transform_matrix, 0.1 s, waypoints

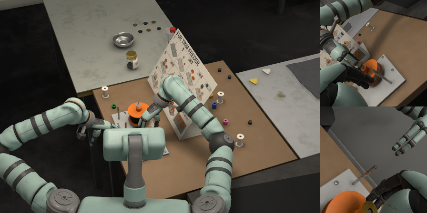R 608 -18 90, 0 0 -100, -46 89 0, 27, tips 13 19 105, 18 59 106, 3 58 105. L 501 141 132, 0 0 -100, -45 89 0, 81, tips 13 11 103, 18 -89 104, 4 -89 106. Base. Camera -699 -111 1428, 73 3 -68, 4 -100 0
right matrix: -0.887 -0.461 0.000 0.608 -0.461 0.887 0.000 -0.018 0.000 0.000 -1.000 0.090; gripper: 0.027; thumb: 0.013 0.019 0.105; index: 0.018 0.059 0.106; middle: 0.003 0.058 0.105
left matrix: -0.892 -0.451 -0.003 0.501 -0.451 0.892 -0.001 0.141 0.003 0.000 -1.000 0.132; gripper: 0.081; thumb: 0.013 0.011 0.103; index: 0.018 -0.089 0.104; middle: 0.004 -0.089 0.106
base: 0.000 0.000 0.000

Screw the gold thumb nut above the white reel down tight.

right matrix: -0.890 -0.456 -0.002 0.608 -0.456 0.890 0.001 -0.017 0.001 0.001 -1.000 0.090; gripper: 0.006; thumb: 0.015 0.042 0.097; index: 0.017 0.041 0.101; middle: 0.004 0.049 0.103
left matrix: -0.889 -0.457 0.002 0.500 -0.457 0.889 0.003 0.141 -0.003 0.001 -1.000 0.132; middle: 0.004 -0.090 0.106
